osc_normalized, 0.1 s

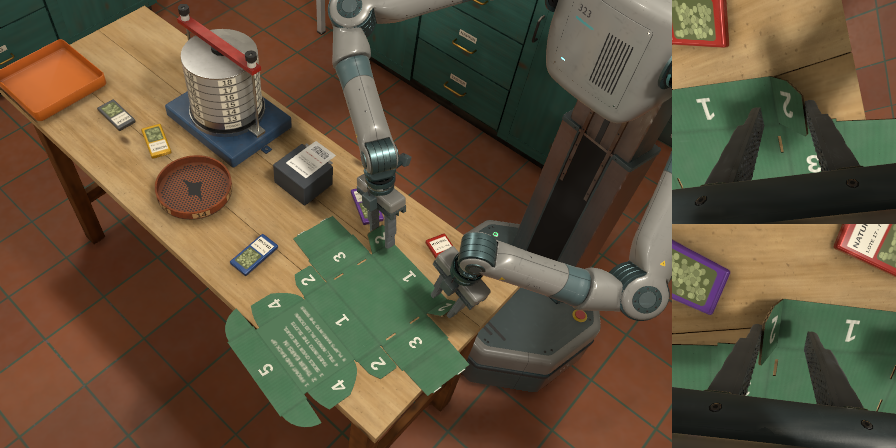R 555 -120 56, 0 17 -99, -2 99 17, 49. L 551 113 55, 0 -16 -99, -1 99 -16, 48. Base. Camera 1241 588 1420, -36 -47 -80, -81 58 2

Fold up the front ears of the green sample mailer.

[0.000, 0.075, -0.007, 0.049, 0.005, -0.004, 0.49, 0.005, -0.075, -0.002, -0.064, 0.014, -0.004, 0.49, 0.000, 0.000, 0.000]
